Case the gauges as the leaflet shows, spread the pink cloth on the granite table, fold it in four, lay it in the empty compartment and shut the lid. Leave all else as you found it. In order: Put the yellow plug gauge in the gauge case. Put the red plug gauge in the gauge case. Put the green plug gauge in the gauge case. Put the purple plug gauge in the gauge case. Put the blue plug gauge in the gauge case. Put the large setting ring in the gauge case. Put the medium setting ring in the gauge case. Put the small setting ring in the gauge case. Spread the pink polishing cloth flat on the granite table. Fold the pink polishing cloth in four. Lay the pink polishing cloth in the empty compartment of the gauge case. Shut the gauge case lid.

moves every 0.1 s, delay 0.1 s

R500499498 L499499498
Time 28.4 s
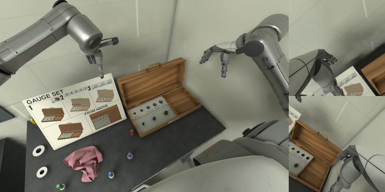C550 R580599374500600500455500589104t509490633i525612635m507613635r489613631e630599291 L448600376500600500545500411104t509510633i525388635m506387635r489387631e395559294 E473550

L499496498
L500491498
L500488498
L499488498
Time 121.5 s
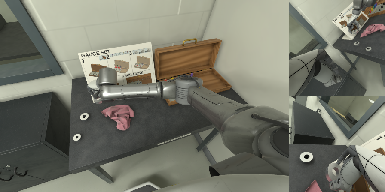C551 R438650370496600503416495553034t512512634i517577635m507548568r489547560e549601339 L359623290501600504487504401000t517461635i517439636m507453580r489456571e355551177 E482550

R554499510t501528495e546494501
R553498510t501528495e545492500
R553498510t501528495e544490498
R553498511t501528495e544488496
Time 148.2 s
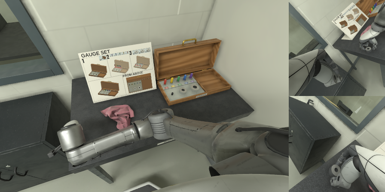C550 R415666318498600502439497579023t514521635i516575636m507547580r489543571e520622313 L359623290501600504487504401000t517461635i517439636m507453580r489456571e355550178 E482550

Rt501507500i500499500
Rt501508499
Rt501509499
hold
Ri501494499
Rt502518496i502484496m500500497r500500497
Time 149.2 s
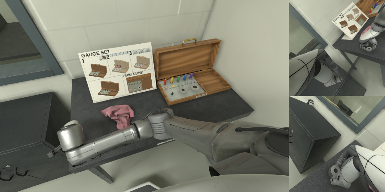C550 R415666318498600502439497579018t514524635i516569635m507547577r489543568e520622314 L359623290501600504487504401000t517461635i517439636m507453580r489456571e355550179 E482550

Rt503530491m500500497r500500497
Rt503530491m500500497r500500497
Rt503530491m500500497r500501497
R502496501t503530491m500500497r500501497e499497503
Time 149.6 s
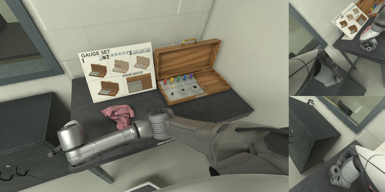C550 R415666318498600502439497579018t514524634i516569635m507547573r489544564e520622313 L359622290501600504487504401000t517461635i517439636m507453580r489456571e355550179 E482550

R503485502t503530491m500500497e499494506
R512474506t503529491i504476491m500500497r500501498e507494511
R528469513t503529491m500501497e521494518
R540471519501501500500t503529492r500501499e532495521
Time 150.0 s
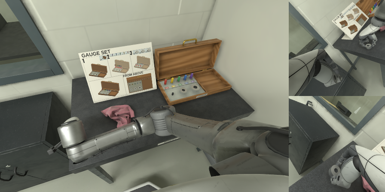C550 R420659320497600503439496579017t514525634i516570635m507547569r489545561e523620316 L359623290501600504487504401000t517461635i517439636m507453580r489456571e356550178 E482550

R546477523t502529492r499502499e538496519
R549486525500502499500t502529492e542498516
R549493526500503499500t502529491e544498512
R550497526500504499500t502529491e546497509
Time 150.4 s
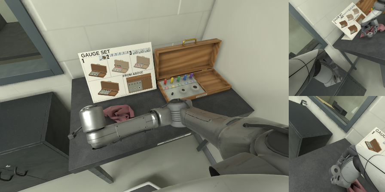C550 R439650330497600504441495581018t514525634i516570635m507548568r489547560e539619324 L359622290501600504487504401000t517461635i517439636m507453580r489456571e355550178 E482550

R551498526499505500500t502529491e547496507
R550499526499505500500t502529491e547495505
R550499526500504499500t502529491e546494503
R550499526500504499500t502528491e546491501
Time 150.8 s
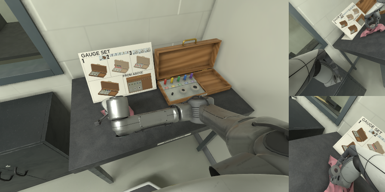C550 R460650342497600503447496584018t514525634i516570635m507548568r488547560e560617327 L359623290501600504487504401000t517461635i517439636m507453580r489456571e355550178 E482550

R550500526500505500500t502528491e546489499
R550500525500505500500t502528492e546488497
R550499525500504499500t502528492e544486495
R550499526500504499500t502528492e543484494
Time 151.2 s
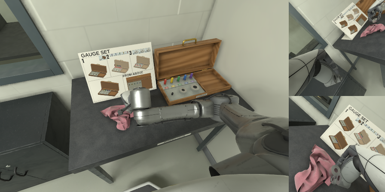C551 R482650353497600503452496588018t514525634i516570635m507548568r488547560e582613326 L359622290501600504487504401000t517461635i517439636m507453580r489456571e355550178 E482550

R550499526501504500500t502528492e542482493
R549500525501505500500t502528492e540481491
R549499526500505500500t502529491
R550499526500504500500t502529491
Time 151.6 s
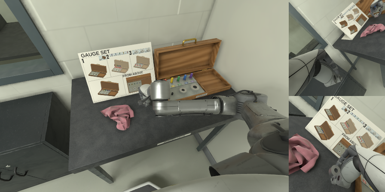C551 R503651365498600504458496591018t514525634i516570635m507548568r488547560e600605322 L358623290501600504487504401000t517461635i517439636m507453580r489456571e354551178 E482550

R550499525500504500500t502529491
R550499525500505500500t502528492
R550499526501505500500t502528492e528476490
R549499526501504500500t502528492
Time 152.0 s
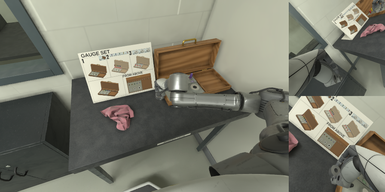C551 R525651376498600503464496593018t514525634i516570635m507548568r488547560e615596316 L358623290501600504487504401000t517461635i517439636m507453580r489456571e354550178 E482550

R548499525500504500500t502529491
R541502521500504500500t502529491
R527509513t501528492
R514510506501501500500t501528492
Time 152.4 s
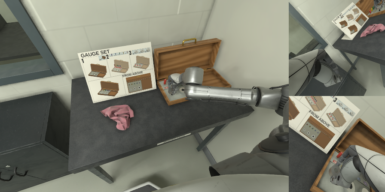C551 R543651386498600503469496595018t514525634i516570635m507548568r488547560e625587312 L358622290501600504487504401000t517461635i517439636m507453580r489456571e354550178 E482550

R505505501t501528492
Rt501529492
Rt501529491
Rt501529491
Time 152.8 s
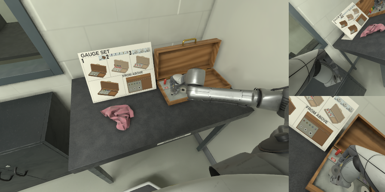C551 R546654387498600504470496595018t514525634i516570635m507548568r488547560e626587310 L358622290501600504487504401000t517461635i517439636m507453580r489456571e354550178 E482550

R500500500t501528491
R500503501t501528492
R500504502t501528492i504475491
R500505501t501528492
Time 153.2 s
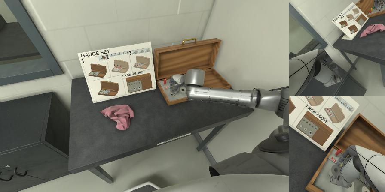C551 R545655388498600504470496595018t514525634i516570635m507548568r488547560e625588311 L358622290501600504487504401000t517461635i517439636m507453580r489456571e354550178 E482550

R500506499t501528492
R501509499t501529491
R501511501t501529491
R501509500t501529491
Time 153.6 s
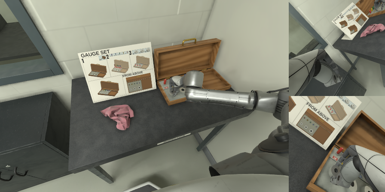C550 R545658388498600504470496595018t514525634i516570635m507548568r488547560e624590311 L358622290501600504487504401000t517461635i517439636m507453580r489456571e354550178 E482550

R500506500t501529491
Rt501529491
Rt501529491m500501500
Rt501529491
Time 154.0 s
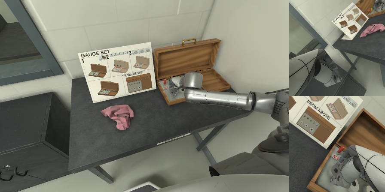C550 R545660389499600504470496595018t514524634i516569635m507548568r488547560e624592311 L358622290501600504487504401000t517461635i517439636m507453580r489456571e354550179 E482550

Rt501529491
Rt500515497i502488497
Rt500501500i500500501m500499500
Rt500499500i500501500
R501503499
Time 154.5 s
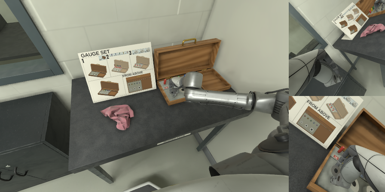C550 R545660389499600504470496595020t514523634i516570636m507548568r488547560e624591311 L358622290501600504487504401000t517461635i517439636m507453580r489456571e354550179 E482550

Rt500499500i500501499
Ri500501500
Rt499495500i500505500m500500501
Rt499494500i500508500m500499506r500498505
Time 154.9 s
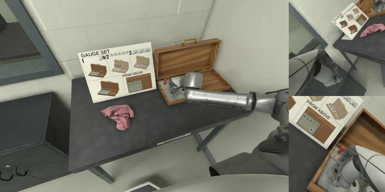C550 R545660389499600504470496595021t514522634i516572635m507548568r488547560e624591311 L358622290501600504487504401000t517461635i517439636m507453580r489456571e354550178 E482550

Ri500508500m499499509r501497507
Rm499499509r501497507
R501497498m500500506r500499506
R502486498m500500504e503489503
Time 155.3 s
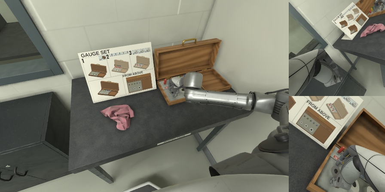C550 R545660388498600504470496595027t514520634i516580635m507546577r489544567e624592310 L358622290501600504487504401000t517461635i517439636m507453580r489456571e354550178 E482550

R500470498t500501500i500497500r500500503 L504500501
R495457495501499500500t500501500i500493500 L508501505501500500500
R486463489502498501500i500490500 L517505512502499500500e495517510
R476482483503496502500i500489500 L530510523504499499500e495540516
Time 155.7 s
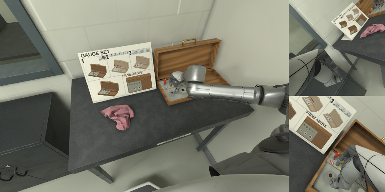C550 R543646387498600505469494595027t513518634i516576635m507546580r489544571e626585312 L361623292500600504487504401000t517461635i517439636m507453580r489456571e354551179 E482550

R470498479503495502500i501488500 L538513531505499499500e497561521
R468504477504494502500t500504500i500498499 L542514534506499500500e501568526
R468505477504494503500t501511499i501495498m500501499r500500499 L543514534506500500500e506569530
R468504476504495503500t500503500i500498500m500501500r500500501 L543513534506500499500
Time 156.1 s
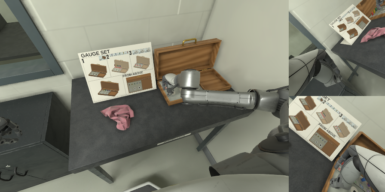C551 R530645378495599511462488592020t514520634i517566635m507547580r489544571e624589312 L377629305501599511489511401000t517461635i517439636m507453580r489456571e353573187 E482550

R469504476504495502500t501503500i500499501 L542513533506499499500
R468504477504494502500t501504501i500499501m500500501r500500501e484522500 L542513533506499500500
R468504477504494503500t501508500i500498500e483522500 L542513533506500499500
R468504477504495503500t502510500e483523498 L541513533506500499500
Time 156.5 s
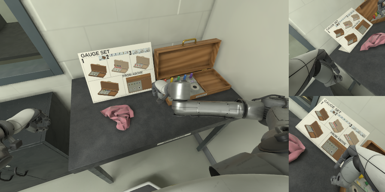C551 R515647369490598516455481587013t515526634i517564635m507547580r489544572e618600311 L395636321502598519490519402000t517461635i517439636m507453580r489456571e359601203 E482550

R469504477504495503500t502511500e481524497 L541514533506499500500
R469504477504494503500t500503499i500497499r500500499e481523497 L541514532505499500500
R468504477504494503500t500506498i501491497m500500497r500500497e479523497 L541514532505499499500
R468504477505495502500t500501500i500500501m500499500r500499500e478522497 L541513533506499499500
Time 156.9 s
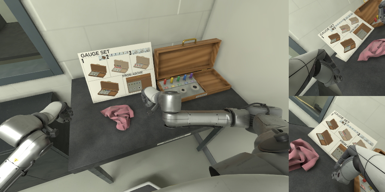C551 R501649359485597521449474582002t516536634i517561635m507547580r489544571e610610310 L413642336503597526491526404000t517461635i517439636m507453580r489456571e372620219 E482550

R468504477505495502500m500500501r500500501 L541514532506499500500
R468504477504494503500t500500502i499505502 L541515532506500500500
R469507477504494503500t500501500i500498499 L539517531505500500500
R471513479504495503500t500502500i500501499e479518492 L537522530505499499500
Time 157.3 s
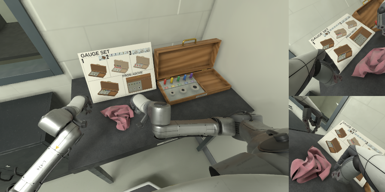C551 R486651350480594527444467576001t516537634i517561636m507547580r489543571e600620308 L432648351503594533492533406000t517461635i517439636m507453580r489456571e389633233 E482550

R478522484503496502500i500501500 L528529522504499499500
R489531491 L514537511503500500500
R497531496 L503534502
R499522498 L499524498
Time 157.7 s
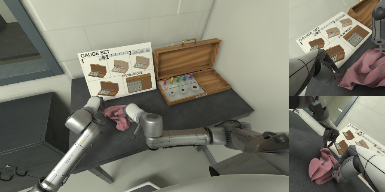C551 R478662344477593529441463572000t517539634i517562636m507547581r489544572e592628302 L442662360503593537492537407000t517461635i517439636m507453580r489456571e404640238 E482550

R500513499 L498514498
R501506499 L498507499
Rt499495502
Rt499493502 Lt499504501
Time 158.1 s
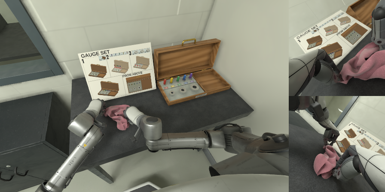C550 R478666345477593529441462572000t518545633i517562636m507547581r489544572e592630301 L442666360503592538492538408000t517458634i517439636m507453580r489456571e407641237 E482550

Rt499492503 Lt499505501
Rt498491503
Rt498490503 Lt499506502
R503504500t498489503 L496505501t499507502
R511504497t498488503e510497498 L489505505
R519503494t498486503 L482504508t499508502
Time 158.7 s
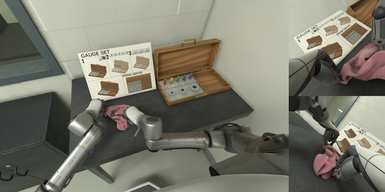C550 R478666345476593529441462572000t518545633i517562636m507547581r489544572e592630300 L442665360504592538492538408000t517458634i517439636m507453580r489456571e406641238 E482550

R523503491t497485503 L479503509
R525503488t497483503 L479503508t498509502
R525503486t497483503 L481503506t498510502
R525503485t497483503 L484502504
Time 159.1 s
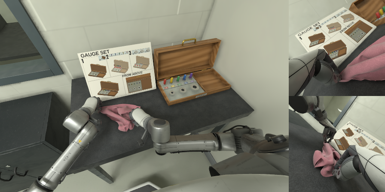C550 R487666341476593529441462572000t517544633i517562636m507547581r489544572e601627296 L435665364504592538492538408000t517458634i517439636m507453580r489456571e402639240 E482550

R524504484t497483503e522492486 L488503503t498510503
R522504483t497483503e521491486 L491503502t498509502
R522504482e520493483
R520504482t497483504e519494482 Lt498509502
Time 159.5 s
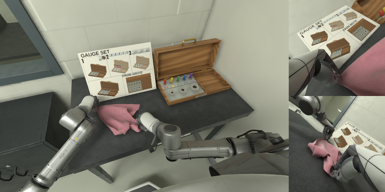C550 R497665334476593529441462572000t517541633i517562636m507547581r489544572e610624290 L431665366504592538493538408000t517460634i517439636m507453580r489456571e399637241 E482550

R517505483e516494484
R514501487t497483504 L496500499
R508493493t497482503 L495492499
R506482496 L493480501e487492506
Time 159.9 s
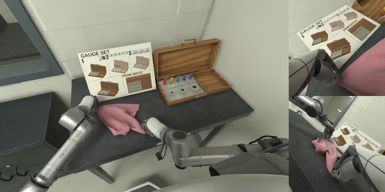C550 R504665327476593529441462572000t517540635i517562636m507547581r489544572e617621283 L430665366504593538493538408000t516462635i517439636m507453580r489456571e399637241 E482550

R509469494 L489467503t500499500e480486510
R512464492t501508499 L487464504t501494499e479484512
R512472492t503514498 L488471504t501493498e484486511
R509482494 L491482503e489490508
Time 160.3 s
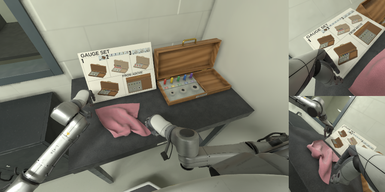C551 R508654325476593529441463572013t514525637i517562636m507547581r489544572e622616284 L427653367503592538493538408004t516466636i517439636m507453580r489456571e392632244 E482550

R504491497t501508498 L496492501t501497499
hold
hold
hold
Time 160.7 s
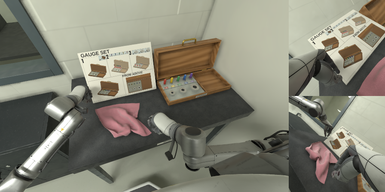C551 R510649323477593529441463572000t517539634i517562636m507547581r489544572e625613284 L424648368503593538493538408000t517461634i517439636m507453580r489456571e389630246 E482550

L500499499
hold
L499499499
L498500499
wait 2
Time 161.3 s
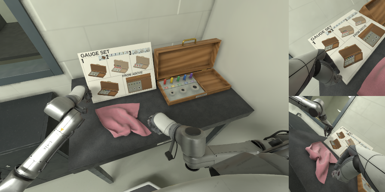C551 R510649324477593529441463572000t517540634i517562636m507547581r489544572e624613284 L424648368503593538493538408000t517461634i517439636m507453580r489456571e389629246 E482550

hold
R499500500 L508499491
R497501501 L518500482
R496501502 L529501473
R496500502 L536501467
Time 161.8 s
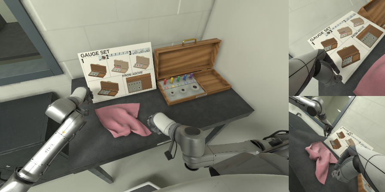C551 R510649324477593529441463572000t517540634i517562636m507547581r489544572e624614284 L428649365503593538493538408000t517461634i517439636m507453580r489456571e391631243 E482550

R495501503 L540501463
R495502503 L541501462e523516479
R495502503 L540501463e524515480
R495501503500499500500 L541502463e527514479
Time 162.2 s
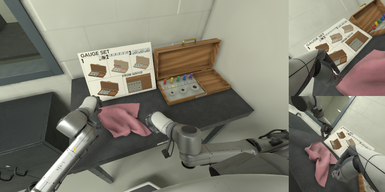C551 R507650326477593529441463572000t517540634i517562636m507547581r489544572e622615286 L444649350503592538493538408000t517461634i517439636m507453580r489456571e401639234 E482550

R495501503 L541502463e528513478
R495502503501500501500 L540502462e529512477
R494507503 L538508463e529511475
R495514502 L535515467e527508473
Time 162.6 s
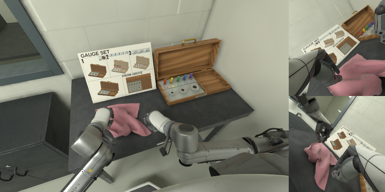C551 R505651328476593529441462571000t517540634i517562636m507547581r489544572e620616288 L462650333503592538493538408000t517461634i517439636m507453580r489456571e413645223 E482550

R497525501 L523526479e518504476
R499533500 L509534491e508501482
R499528499 L502529497e502500489
R499518499 L498518498e500499493
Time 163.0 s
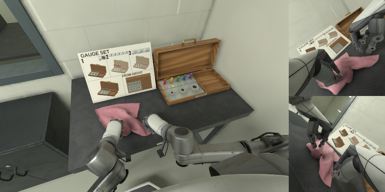C550 R504662329476592529441462571000t517540634i517562636m507547581r489544572e617620285 L472661324503593538493538408000t517461634i517439636m507453580r489456571e421648213 E482550

R500507499 L492508494e494498492
Rt499496501 L486502491e488496490
R500502500t499494502 L482501489t499505501e485495488
R500502501t499492502 L480501488e484494486
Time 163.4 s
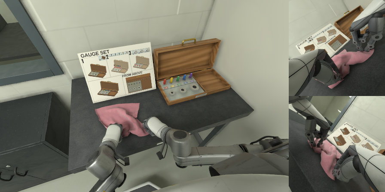C550 R504666329475592530441462571000t518545633i517562636m507547581r489544572e617621283 L469665323503593538493538408000t517457633i517439636m507453580r489456571e419647209 E482550

R501502501t498491503 L479500487t499507502e484494485
Rt498490503 L479500487e483493485
R502502500t498489503 L479501487t499507502e483492485
Rt498488503 L478501488t499507502e484491484
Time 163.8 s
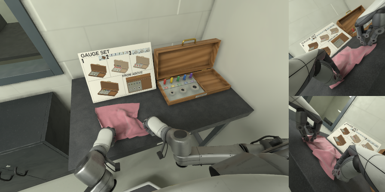C550 R504666329475592529441462571000t518544633i517562636m507547581r489544572e618621283 L461665318503592538493538408000t517458634i517439636m507453580r489456571e412644203 E482550

R502503500t498487503 L478501488t498508502e484490485
R503503501t498486503 L478501488t498509502e484489485
R503503501500500499500t497485503 L478501488e484489485
Rt497484503 L478501489t498510502e484489486
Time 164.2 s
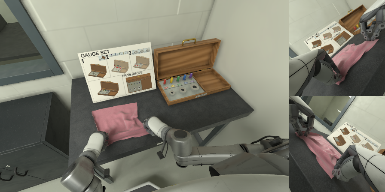C550 R504666329475592529441461571000t518544633i517562636m507547581r489544572e618621283 L452665313504592538493538408000t517457634i517439636m507453580r489456571e405640196 E482550

R503503500t497483504 L478501489t498509502e484488486
Rt497482504 L478501489t498510502
R503503500t497482504 L480501490
R503501500t497481503 L483500491
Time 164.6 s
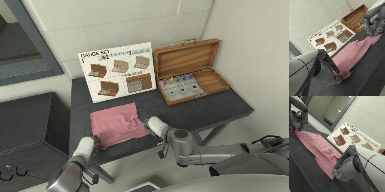C550 R505666330475592529441462571000t517543633i517562636m507547581r489544572e618620283 L443665308504592538493538408000t517460634i517439636m507453580r489456571e398635190 E482550

R503493502499500499500t497481503 L489491496499499500500
R503483507498501498500t497481503 L493481504497499500500
R503477524495502496500e498481536 L491476522493498501500t500499500
R503475540491503493500t501507499e495470554 L486477538489497501500t501494499
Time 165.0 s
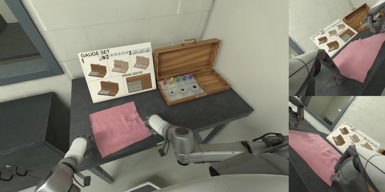C550 R506662331477593528441463572012t514527636i517562636m507547581r489544572e619618286 L438661307504593536494536407006t515468636i517439636m507453580r489456571e392632189 E482550

R503478549489503491500t503514498e491465558 L483480547486497501500t501493499
R503481548489503491500t503514498e489464553 L483483546485497501500t501495499
R503484537491503493500 L486485536488497501500
R503488523494502495500 L491488523493498501500
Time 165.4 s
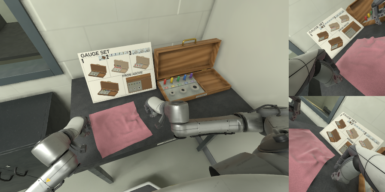C551 R508654349488598514441482579003t516536635i517562636m507547581r489544572e616604308 L431653324501598518498518402000t516462635i517439636m507453580r489456571e382629219 E482550

R502492510498501497500 L496492509497499500500
R501496502
L500499499
R500500499500500500500
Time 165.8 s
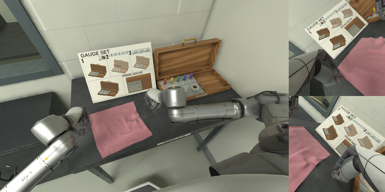C551 R509650356493599509442489581000t517539635i517562636m507547581r489544572e614599315 L429650330501599510500510401000t517461635i517439636m507453580r489456571e380627230 E482550

hold
hold
R500499499
R496500501501500500500 L503500495501500500500
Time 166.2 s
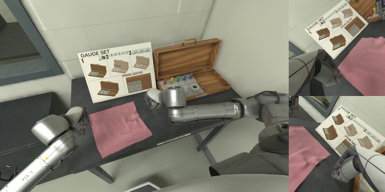C551 R509651356493599509442489581000t517539635i517562636m507547581r489544572e614599315 L429650331501599511500511401000t517461635i517439636m507453580r489456571e380627230 E482550

R490502505502499502500 L509502488503501500500
R482504510504499503500 L516504479505501500500
R473506515507498505500 L524506470508502500500e514513467
R467508518508498506500 L530508464510503500500e519514458
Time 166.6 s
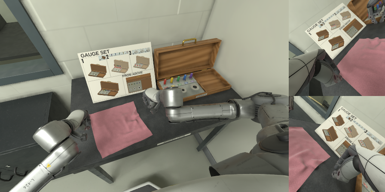C551 R504652359491599512441485580000t517539635i517562636m507547581r489544572e611602316 L433651326501599515499515401000t517461635i517439636m507453580r489456571e383629224 E482550

R465508519508498506500 L532509462510503500500e524514453
R464509519509497506500 L532510461510503500500e527512450
R465511519509497507500 L531512462510502500500e528508447
R472515516507498506500 L526516469508502499500e525504454
